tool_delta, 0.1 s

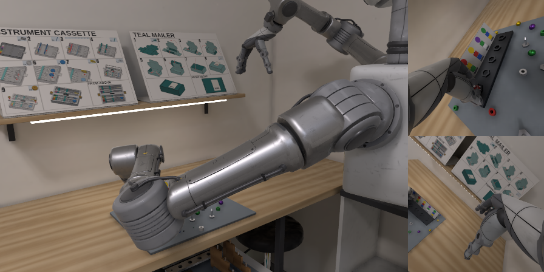R 171 45 1179, 0 100 0, -73 0 69, 104, tips 9 -10 133, 25 112 135, 7 113 135, -11 113 131. L -196 468 985, 1 100 2, -8 2 -100, 0, tips 18 -40 122, 19 -65 123, 7 -48 70, -11 -46 62. Base. Camera 497, -1 23 97, 100 2 0

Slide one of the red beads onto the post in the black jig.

R500500500t500500500 L500500500500500500501t500501500i500499500m500500500r500500500 B500500500
